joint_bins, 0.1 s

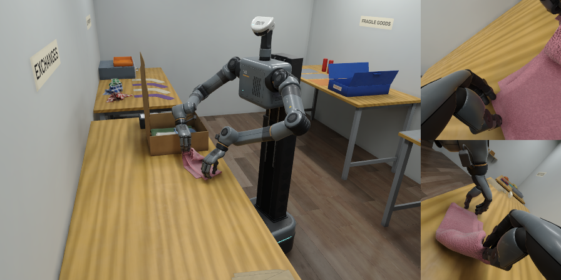R joints 35 40 -49 103 71 -50 -27, 535 0 95, 4 17 -98, 25 95 18, 0, tips 16 33 123, 24 49 124, 6 48 125, -13 48 121. L joints 33 64 -76 117 8 -62 94, 497 187 30, 0 0 -100, -99 -14 0, 30, tips 17 -23 124, 26 -70 125, 6 -70 125, -15 -70 121. Torso joints 717. Base. Camera 1207 1431 860, -45 -79 -41, -87 49 1

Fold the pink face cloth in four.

128 128 128 128 128 128 128 0 128 128 128 128 128 128 128 128 128 128 128 128 127 127 128 126 127 129 128 81 128 128 128 128 128 128 128 128 128 128 128 128 128 128 128 128
